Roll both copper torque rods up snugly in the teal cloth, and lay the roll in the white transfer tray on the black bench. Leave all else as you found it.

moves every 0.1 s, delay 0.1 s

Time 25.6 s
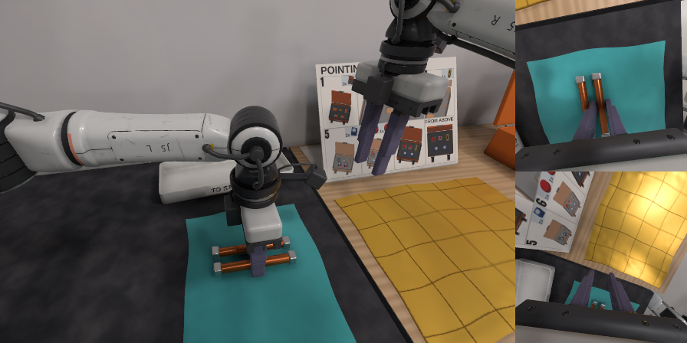C536 R552568348500600500541500409034e585517283 L498603318500600500519500402023e424535309

hold
hold
R490507501 L500489500
R479515502 L498478501500500500503
R467524503 L491473507500498500503
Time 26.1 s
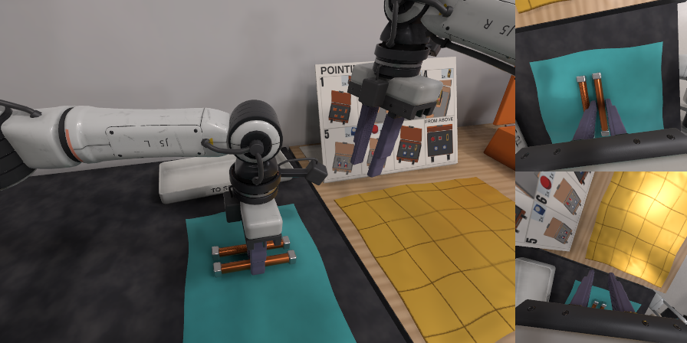C536 R548571348500600500541500409034e583519284 L498599318500600500519500402023e423532309

R459529505 L482474514500496500505
R455532505 L471484522500494500500
R455532505 L463495528500492500507
R458533505 L459501530499491500500
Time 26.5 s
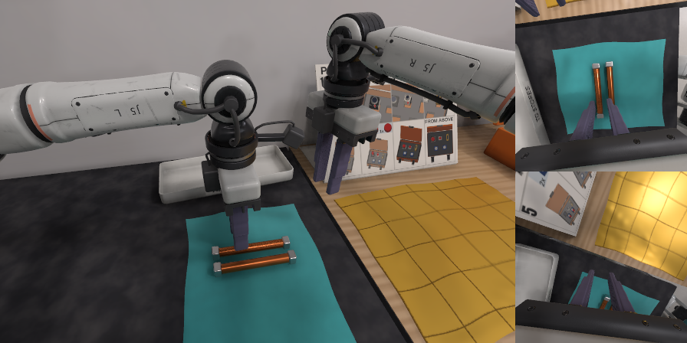C536 R529584350500600499541499409034e570525289 L486591328500600500528500404031e414530306

R464533504 L459502530500491500503
R477530502 L462505528500491501500
R488529500 L467505528499490500500
R496518501 L479510518498493499500
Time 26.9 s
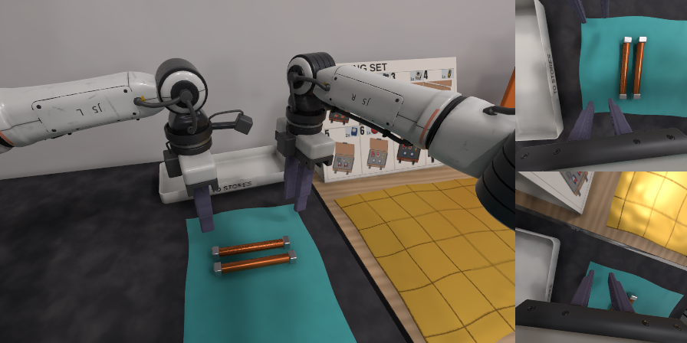C536 R518598351499600497541498409034e561532291 L470594340500600501539501408034e405532302

R501504502 L491518506499497500500
L498513501
hold
hold
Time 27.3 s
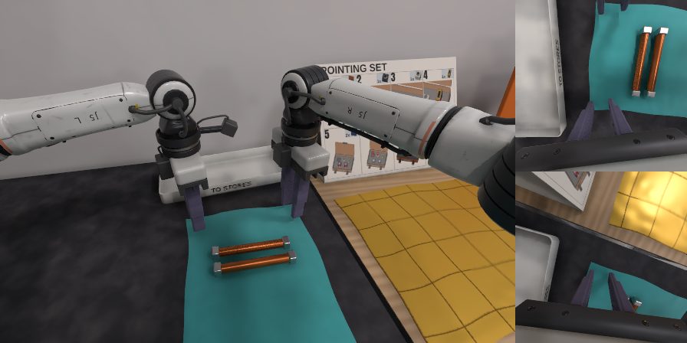C536 R518599351500600500541500409034e562533291 L467599342500600500542500409034e403534302

hold
R500507504 L501507500
R500513506 L501513500
R499514505 L501514500
R500511502 L500511500
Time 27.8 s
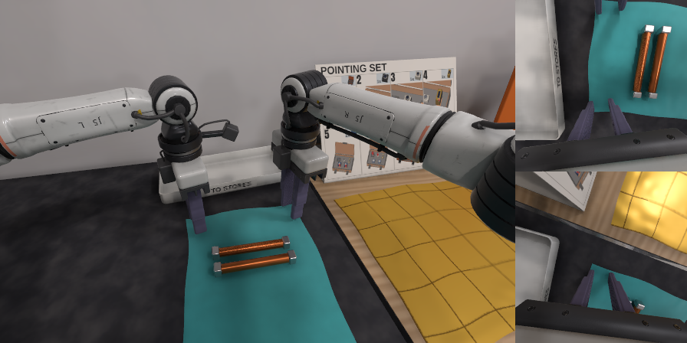C536 R518602353500600500541500409034e560535291 L467602342500600500542500409034e404536302

R500506500 L500506500
R500505500
hold
R500505500500500500494 L500503500500500500494
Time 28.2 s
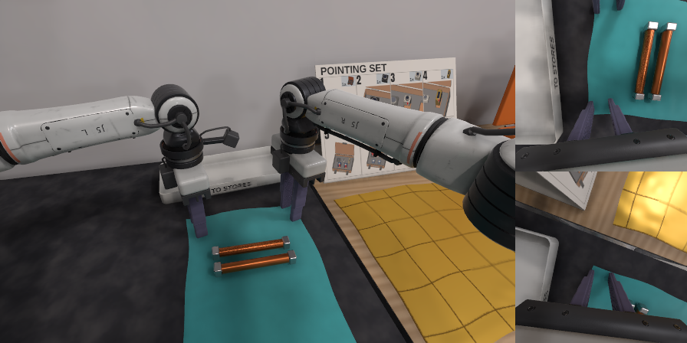C536 R518604354500600500541500409034e560535291 L468604342500600500542500409034e404537303

hold
hold
L499504500500500500494
R500505500500500500494
